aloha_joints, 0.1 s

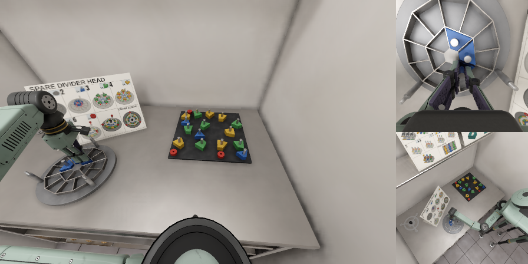R joints -93 101 85 80 82 97 87, 578 468 63, -2 3 -100, 97 25 -2, 11. Torso joints 593. Base. Camera 239 -2 507, 73 -2 -68, -2 -100 0
[-1.625, 1.764, 1.490, 1.404, 1.428, 1.700, 1.527, 0.09, 0.593, 0.000, 0.000, 0.000]

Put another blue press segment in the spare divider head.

[-1.623, 1.764, 1.490, 1.402, 1.428, 1.698, 1.527, 0.17, 0.593, 0.000, 0.000, 0.000]
